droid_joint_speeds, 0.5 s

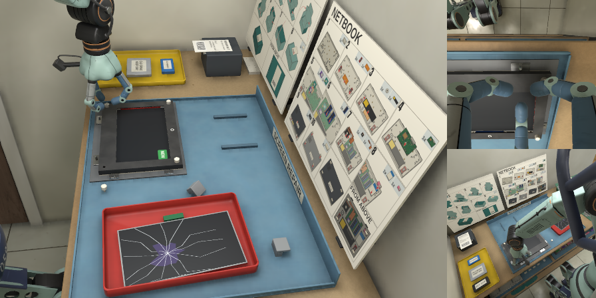R joints -42 11 117 -11 43 -4, 292 273 57, 1 1 -100, 59 81 1, 26, tips 0 -21 133, 19 11 133, -18 11 133. Torso joints 149. Base. Camera 297 -645 662, 25 73 -64, 96 -28 6

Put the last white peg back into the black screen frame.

[0.56, -0.38, 0.48, 0.12, -0.17, -0.63, 0.81, 0.000, 0.000, 0.000, 0.000, 0.000, 0.000, 0.000, 0.000, 0.000, 0.000, 0.000, 0.000, 0.000]
